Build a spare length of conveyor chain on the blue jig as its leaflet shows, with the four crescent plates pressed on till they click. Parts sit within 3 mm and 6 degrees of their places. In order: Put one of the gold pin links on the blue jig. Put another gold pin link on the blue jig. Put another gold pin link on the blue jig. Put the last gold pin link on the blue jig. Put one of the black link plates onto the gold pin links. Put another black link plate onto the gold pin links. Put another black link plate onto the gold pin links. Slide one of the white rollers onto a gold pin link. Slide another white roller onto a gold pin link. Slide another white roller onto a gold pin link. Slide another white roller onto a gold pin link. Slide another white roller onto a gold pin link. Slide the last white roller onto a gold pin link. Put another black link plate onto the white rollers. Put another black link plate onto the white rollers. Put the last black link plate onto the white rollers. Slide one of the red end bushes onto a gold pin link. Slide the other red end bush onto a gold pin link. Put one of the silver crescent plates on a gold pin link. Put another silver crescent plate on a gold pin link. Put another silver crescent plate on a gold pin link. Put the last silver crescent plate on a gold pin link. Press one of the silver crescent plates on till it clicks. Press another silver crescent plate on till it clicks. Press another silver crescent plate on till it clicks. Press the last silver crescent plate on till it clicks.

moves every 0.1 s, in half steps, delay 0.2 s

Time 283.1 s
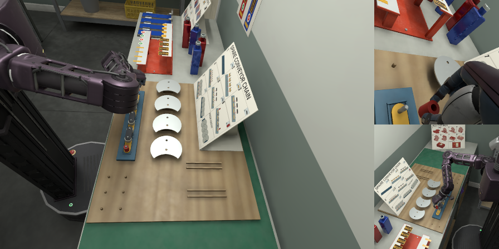C552 R459653422501600500569500572007t512525604i513552606m506538554r491535549l482534544e467591345

hold
hold
R497500501
Rt502507499r500501499
hold
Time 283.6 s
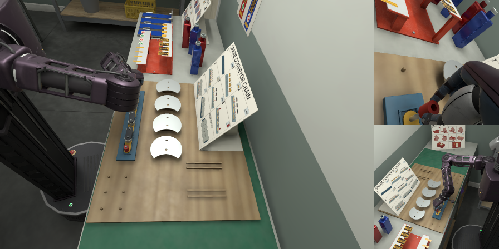C552 R458656424501600500569499573007t512525604i513552606m506538554r491535549l482534544e467593346

hold
R499500502
hold
hold
Rt499507498
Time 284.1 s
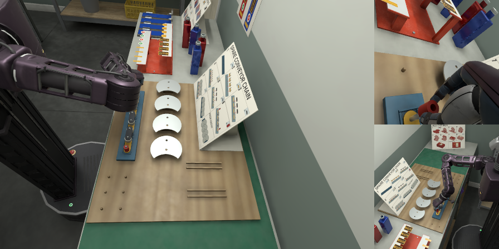C552 R458656424501600500569499573007t514525605i513552605m506538554r491535548l482534544e467593346

hold
R497502501
R498504499
R496506498501500498500
R496508498
R496512498501500498500
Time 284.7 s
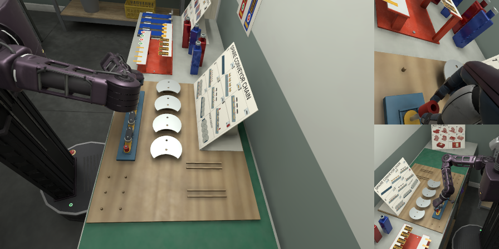C552 R458657423501600500569499573007t513525605i513552606m506538554r491535548l482534544e467594346

R496516500
R497518501
R497522501e498510506
R497524501
R497520501
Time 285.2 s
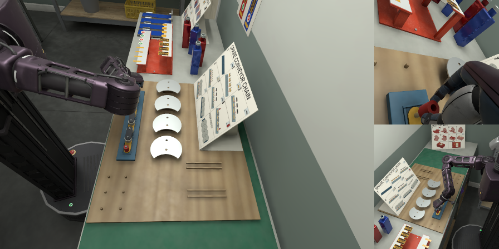C552 R457660423502600501569498573007t513525605i513552606m506538554r491535548l482534544e466597346

R497514501
R497508501
hold
hold
hold
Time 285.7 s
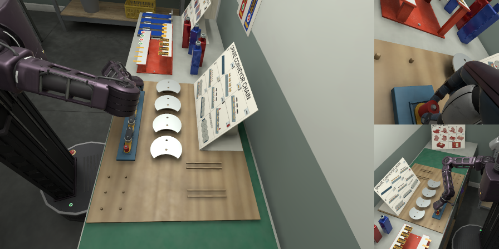C552 R457664423502600501569498573007t513525605i513552606m506538554r491535548l482534544e466599346

Rt500504499i500496499
Rt501500500i500499500
Rt500498500i500502500
Rt500496500i500504500
Rt500493500i500508500m500500502r500500501l500500501
Rm500499504l500499503
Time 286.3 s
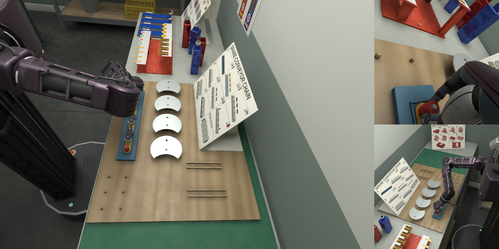C552 R457664423502600501569498573010t513523605i513554606m506538554r491535548l482534544e466599346

Rt500497500i500504500m500499505r500499505
Rm500500505r500500504
Rm500500504l500500501
Rm499500503r500500502l500500501
R499496502
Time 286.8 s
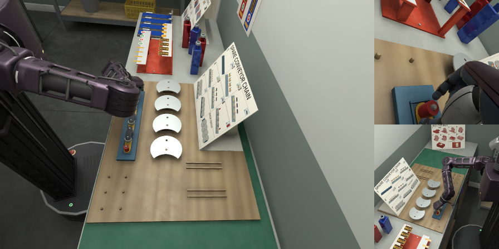C552 R457664423502600501569498573018t513518605i513561606m506537560r491535552l482533547e466599346

R499490502l501500501
R497478501m500500501r500500501l501500501
R497466501r500500501l501500501
R497462501l500500501
R498464504r500499501l500500501
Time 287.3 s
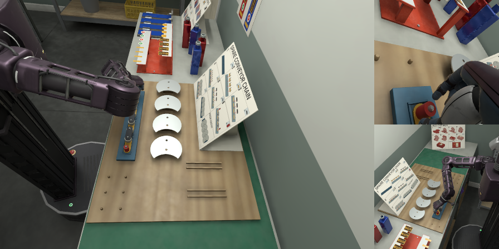C552 R457661423502600501569498573018t513518605i513561606m505536562r491535554l482533548e466596346

R499474502l500500501
R499486502
R497496501e501492503
hold
hold
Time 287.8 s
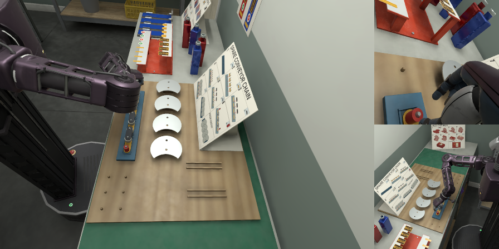C552 R457655423502600501569498573018t513518605i513561606m505536562r492534555l482533550e467593345

hold
R501494509496492498500
R503488514493482495500
R504484521490474493500
R505486524487468495500
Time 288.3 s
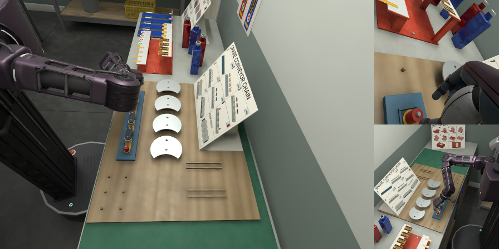C552 R458654424503600499564499577018t513518605i513561606m505536562r492534555l482533550e468590347

R507488525485464494500
R507492525485464494500
R506494526487464495500
R506496526487464495500
R507498525487464495500
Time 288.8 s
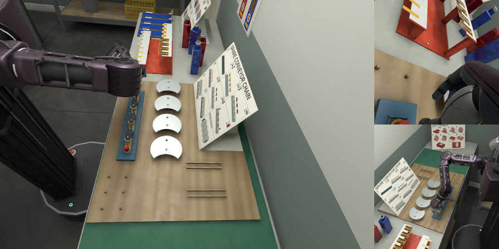C552 R460651430510599489538507592018t513518605i513561606m505536562r492534555l482533550e469582354

R507500525487466495500
R505506524489472495500
R504508521491478496500
R502506512494486498500
hold
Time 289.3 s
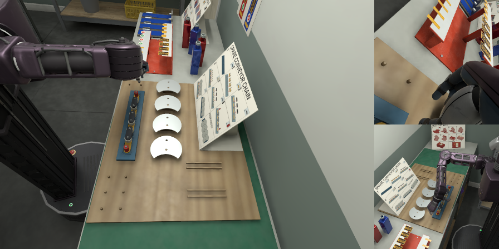C552 R462652435518597482514515598018t513518605i513561606m505536562r492534555l482533550e468577362

hold
hold
R497498501
B498503497
B493512490
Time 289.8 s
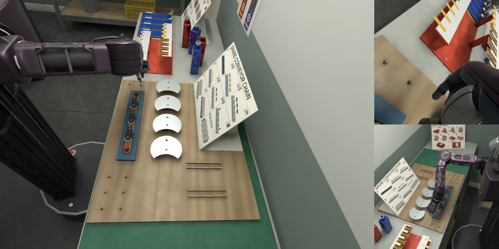C552 R463652436519596482510517598018t513518605i513561606m505536562r492534555l482533550e468577363

B486524479
B479536468
B474545459
B471551454
B470554451
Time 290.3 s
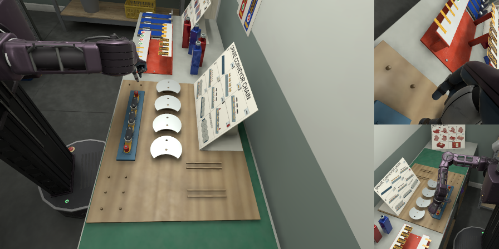C552 R455652438518596480518517597018t513518605i513561606m505536562r492534555l482533550e454577365

B470553453
B473548458
B477540464
B484528474
B491516485
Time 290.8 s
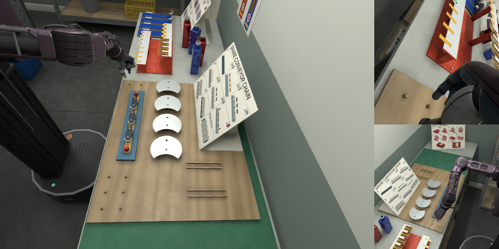C552 R441652444514596477534517593018t513518605i513561606m505536562r492534555l482533550e429577371

hold
hold
hold
hold
hold
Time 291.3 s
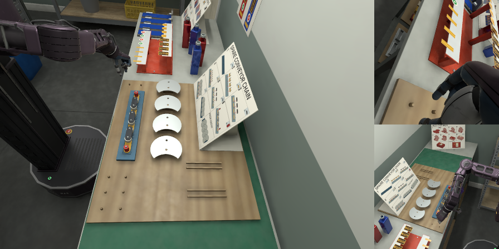C552 R440652444513596477536517592018t513518605i513561606m505536562r492534555l482533550e425577372

hold
Rt500497500i500504500m500500503
Rt500488501i501513501m499502517
Rt500478500i503521500m499519535
Rt500475498i506523498m499546538
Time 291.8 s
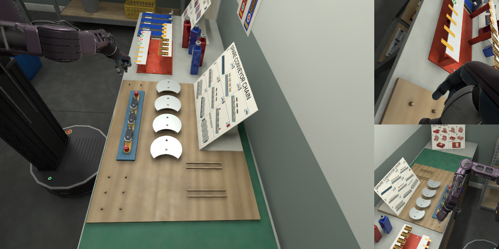C552 R440652444514596477536517592020t513517605i513563606m505536564r492534555l482533550e425577372

Rt500481498m501546526
Ri504509498m501537508
Rm501517500
Ri501501500
Rt500504501i500497501m500497500
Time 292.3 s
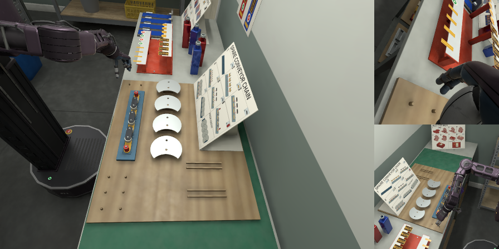C552 R440652444514596477536517592081t513490603i519589604m505585605r492534555l482533550e425577372

R502496490498494499500t500516501i500488501m500487500
R508492475494486498500
R516486457490476498500t500512500i500488500m500488500
R520482443488468497500t500511500i500489500m500488500
R525478435486462496500t500514500i500488500m500488500
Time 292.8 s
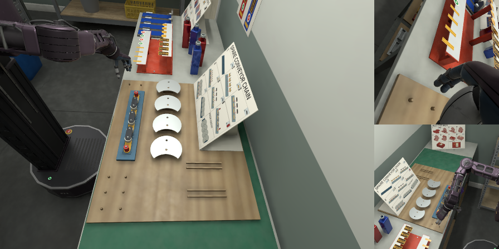C552 R441651441516596476530519594061t513504605i520578605m505577605r492534555l482533550e424573369

R524480434486462496500t500515500i500488500m500488500
R525484435486462496500i500488500m500488500
R525490437486462496500t500501500i500499500m500499500
R525496437484462496500t500499500i500499500m500499500
R522498438484462496500t500500499i500498500m500499500
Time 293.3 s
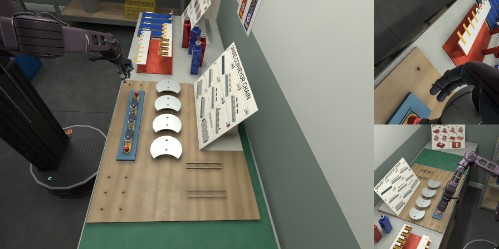C552 R448647423528592472499529596027t513520605i520561605m505560605r492534555l482533550e421566357

R522500438486462496500t500506499i500494499m500495499r500500499l500500499
R523500436486462496500t500503500i500495500m500496500r500500501l500500501
R525500437484462496500t500503500i500499500m500499500r500500499l501500500
R524498438484462496500t500498500r500500501
R524500438484460496500t500502500i500499500m500499500
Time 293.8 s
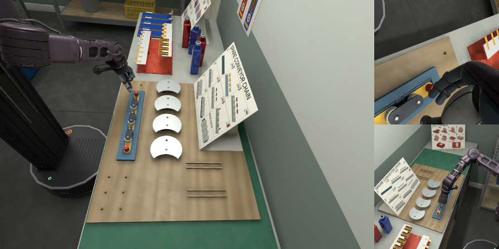C552 R455647406540588473469541586022t513523604i520557605m505557605r492534555l482533550e418567348

R522502438486460496500t500499500m500499500
R523502436486462496500t500503500r500500499
R523502436484462496500t500499500r500500499
R524504438485462494500r500500499
R524504438485462494500r500500501e489500485
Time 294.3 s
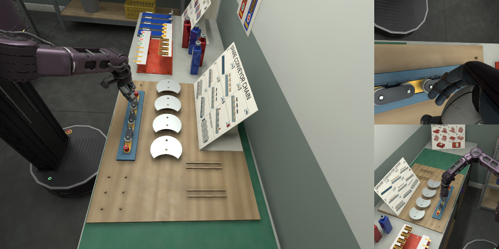C552 R462647388552583479442553562020t513524604i520556605m505556605r492534555l483533550e414570341

R522504438486462496500
R522502438484462496500
R524504438484464496500
R525506437484464496500
R524508438486466496500
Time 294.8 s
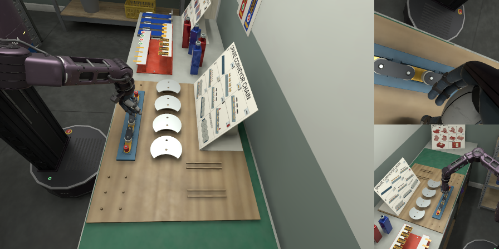C552 R469648371561578489428561532022t513522604i520556605m505556605r492534556l483533550e412572337

R524514438488468497500
R522520438491472496500e495514491
R523522440491476496500
R520520448493480497500
R515518459494484498500
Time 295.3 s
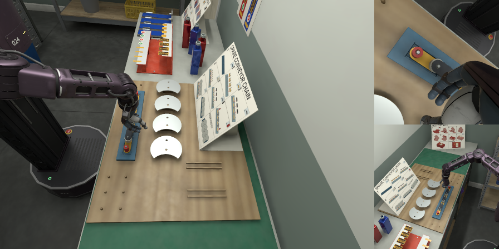C552 R476653355565576499424565506022t513522604i520556605m505556605r492534556l483533550e410576334

R508510475496492498500
hold
R499498502498500499500
hold
hold
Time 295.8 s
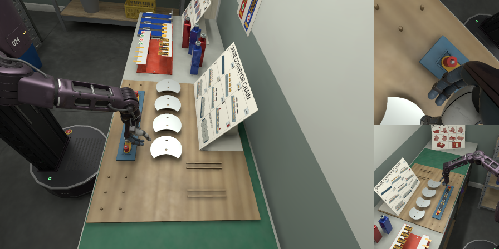C552 R478655349565576501424565499022t513522604i520556605m505556605r492534556l483533550e410579334

hold
R499508502499500497500
R501516503500500496500
R504526502500500494500e498524499
R504532502500500494500e498530499
R504534500500500489500
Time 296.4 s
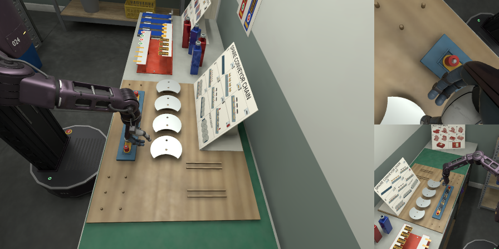C552 R479658349567574501426567498022t513522604i520556605m505556605r492534556l483533550e410581334

R507532503499498487500
R513522501500498480500
R514514502500500474500
R517506501502500468500
R519504501502500468500
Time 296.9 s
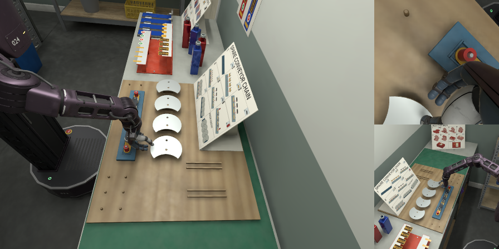C552 R482665349576565502435576498022t513522604i520556605m505556605r492534556l483533550e409586333

R518502503502500470500
R517502505500500474500
R514500502500500478500
R510500502501500483500
R504498502
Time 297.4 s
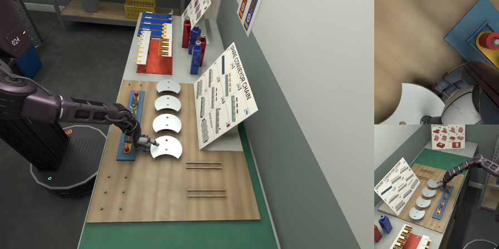C552 R487666349590544502456590499022t513522604i520556605m505556605r492534556l483533550e408588332

hold
hold
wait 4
R497496501
hold
hold
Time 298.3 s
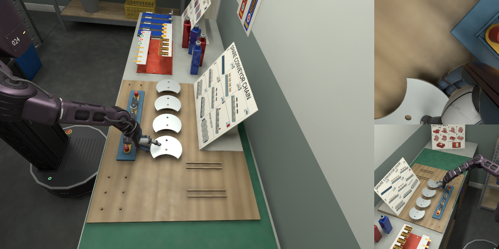C552 R489665349592539502461592499022t513522604i520556605m505556605r492534556l483533550e407589331

hold
Rt500504500i500495500m500496500
hold
Ri500495500m500495500
Rt500503500i500495500m500495500
Rt500503500i500495500m500495500
Rt500503500i500495500m500495500
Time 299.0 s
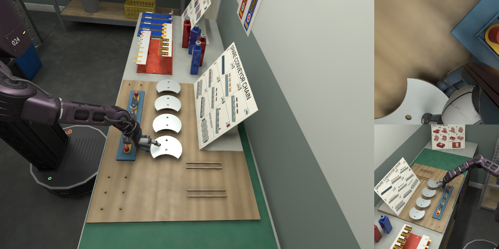C552 R488665349592539502461592499012t513526604i520551605m505551605r492534556l483533550e407589331

Rt500503501i500499500m500495500
R499498502t500503501m500495500
Rt500504500m500500499
Rt500506500
R497496501500500496500t500506500
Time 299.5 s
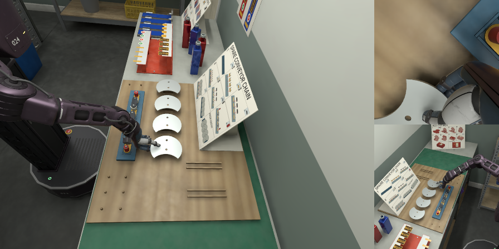C552 R489666349592539502461592499005t513530605i520548606m505546606r492534556l483533550e407589331

R497494501499500487500t500502499i500498499m500499499
R496490500500500478500t501513494i499491497m500492497r500500499
R495486502501500472500t504529482i497482492m499483491r500500497l500500498
R495478502501500472500t507540468i495476487m498477485
R497468503500498474500l500500498
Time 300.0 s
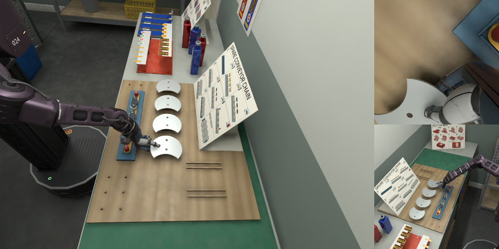C552 R489664349596527502473596499000t513536603i519546605m505547605r492534555l483533549e404591328

R497458501500498478500t507538470i499476486r500500498l500500498
R497450501501500483500r500500498
R490450502501500487500i496477487m498480487r500500498l501500498
R480454502498500488500
R461468501496500490500r500500498l500501498
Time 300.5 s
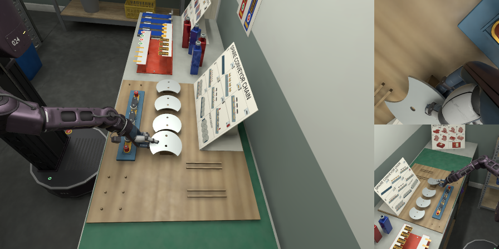C552 R488653349599510502490599500000t514537603i519546605m505545604r492534551l482533546e398592322

R436484501493500491500
R417494502492498492500
R409498501492498492500r500501498l500501498
R407502500492498492500
R412504502494498493500
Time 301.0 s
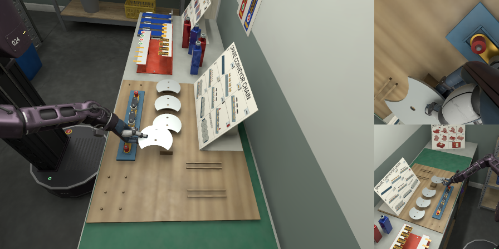C552 R471649349600503503497600494000t514537603i519546605m505545604r492534549l482534544e386592314

R420508503
R432512502r500501499
R447518502498500499500
R464526502
R481530503e503510503
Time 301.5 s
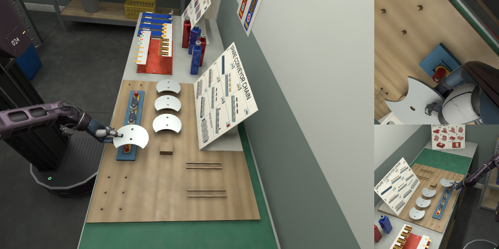C552 R453651349600501503499600492000t514537603i519546605m505545604r492535548l482535543e375593309

R493530501t505537471r499501499e508510506
R497520501e507504503
hold
hold
R499498502
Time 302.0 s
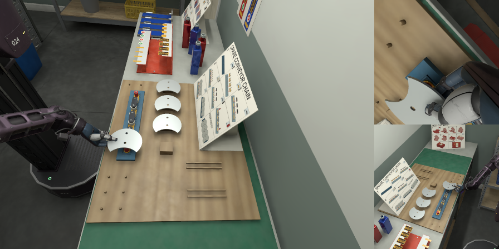C552 R450658349600501504500600491000t514537603i519546605m505545604r491536547l482535543e376594309

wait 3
R501498503
hold
Rt504537471m498480486
hold
hold
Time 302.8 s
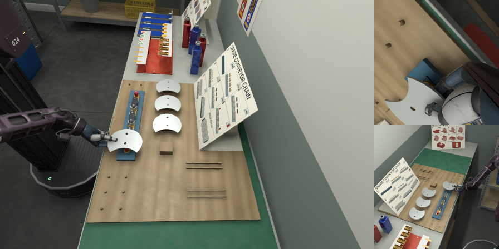C552 R450658349600501504499600491000t514537603i519546605m505545604r491536547l482535543e376595310

R499502502
R499506502501502498500
R499510502
R498514504498502499500
R498514504
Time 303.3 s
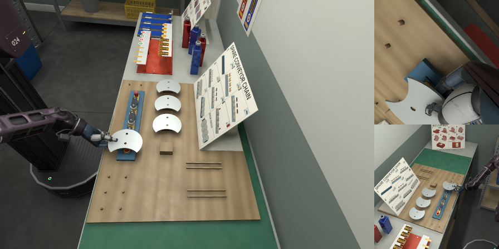C552 R450659349600500503500600491000t514537603i519546605m505545604r491536547l482535543e377595310

R499510502
R499508502500502500500
R499508502t504537472
R499508502
hold
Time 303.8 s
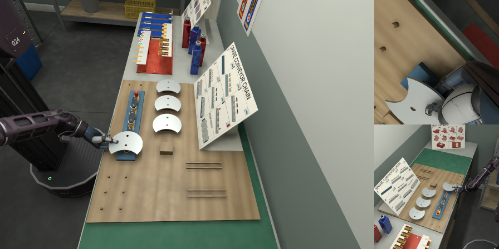C552 R450662349600501501499600491000t514537603i519546605m505545604r491536547l482535543e378597311

hold
hold
R499500502t500521489i498488495m499489494
Rt501500500i500499500m500499500
Rt500498500i500502500m500502500
Rt500497500i500504500m501504500
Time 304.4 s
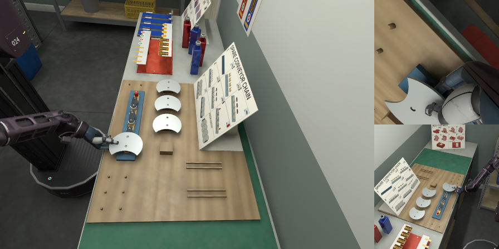C552 R450663349600501501499600491000t513535603i520547605m504545604r491536547l482535543e379598311

hold
Rt500498500i500502500m500502500
Rt500497500r500500501l500500501
Rt499496500r500499503l500499503
R495498502498500504500t499497501m500501501r501497504l501498503
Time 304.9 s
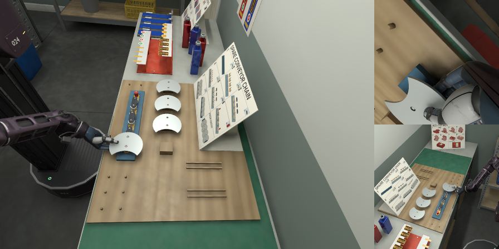C552 R450663349600500501500600491005t514532604i520550605m505549604r491536547l482535543e379598311

R490496502498500510500t499497501r500499505l500498504
R482496501500500515500r500499503l500499502
R473496502500500515500m500501500l500500502
R467494501500500511500r500500502
R463492500500500506500l501500501
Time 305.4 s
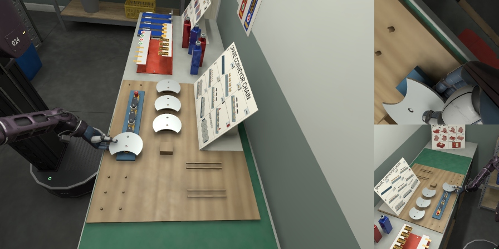C552 R447663349600509501491599490010t513528604i520551605m505550605r492534552l482533547e377596310

R465486500500500506500l501500501
R471474501499500513500r500500502l500500501
R485460500499500523500l500500502
R497446501498500532500
R513442505500500537500
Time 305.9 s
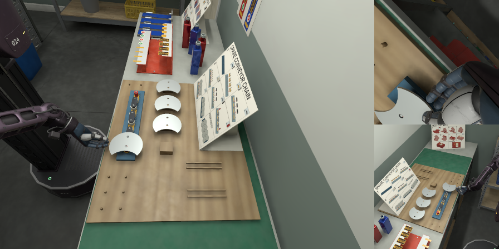C552 R439659349598518501482598490010t513528604i520551605m505551605r492534554l482533549e371591307

R529446512500500537500
R549456527500502535500
R566468545501502533500
R577482560505502530500
R583498572505504528500e608490567
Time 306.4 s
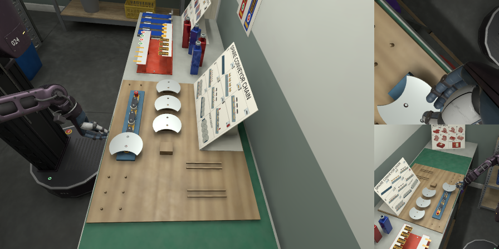C552 R445648352588547501453588490010t513528604i520551605m505551605r492534555l482533550e381585310

R585510577505504528500e610494583
R586516575504504528500
R577522569505504524500
R569524564505504519500
R553526549503502514500
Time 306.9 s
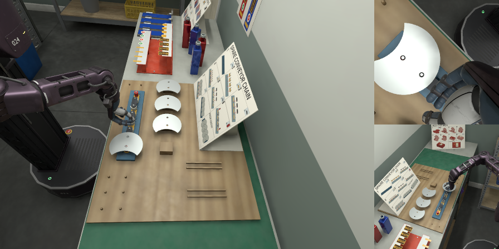C552 R469650371572570501430572496010t513528604i520551605m505551605r492534555l482533550e408585331

R537522535501500509500
R520516519500500504500
R507506509
R499500502
hold
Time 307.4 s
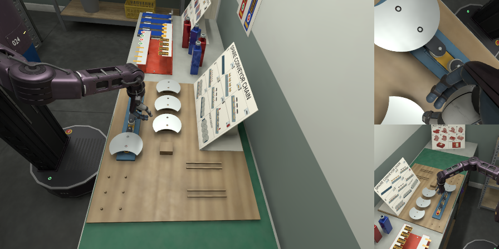C552 R478656379565576502424565498010t513528604i520551605m505551605r492534555l482533550e416589345

hold
hold
R499508502499500497500t500494500i500506500m500506500
R500518500500500496500
R502528501500500496500
R502532501500500494500
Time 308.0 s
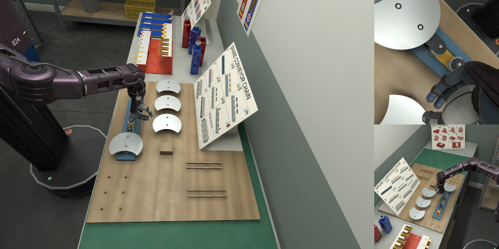C552 R478657379566575502425566498015t512525605i520553605m505554605r492534555l482533550e416590345

R503532503500500489500
R506530502500500485500
R510522502500500480500
R514514502500500474500
R519506501502500470500
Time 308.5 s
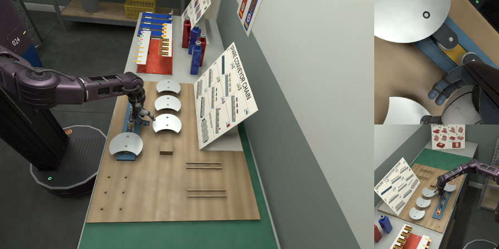C552 R480665379573568502432573498022t512522604i520557605m505557605r492534555l482533550e415594345

R519504501502500468500e492504488
R518502503502500470500
R517500505500498474500
R514502504500500478500
R510500502501500483500
